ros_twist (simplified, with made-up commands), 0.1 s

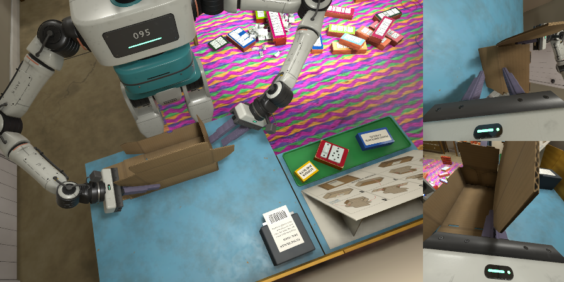R 468 -121 55, 0 85 -53, 100 -1 -1, 3. L 396 129 82, -1 -77 -64, -1 -64 77, 54. Base. Camera 811 48 917, -45 6 -89, 30 95 -9

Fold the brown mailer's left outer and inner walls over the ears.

right_twist: {linear: {x: 0.000, y: 0.000, z: 0.000}, angular: {x: 0.00, y: 0.00, z: 0.00}}
right_gripper: {position: 0.003}
left_twist: {linear: {x: -0.001, y: -0.012, z: -0.001}, angular: {x: 0.00, y: 0.00, z: 0.00}}
left_gripper: {position: 0.054}
cmd_vel: {linear: {x: 0.000, y: 0.000}, angular: {z: 0.00}}
